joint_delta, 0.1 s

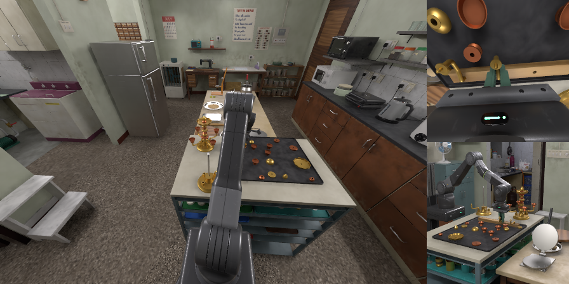R joints 8 60 54 7 67 -101, 697 -126 41, -1 12 -99, -100 -1 1, 9. Torso joints 505. Base. Camera -80 6 679, 79 6 -62, 7 -100 0

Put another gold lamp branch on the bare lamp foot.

R500462499500534511491 B500500500
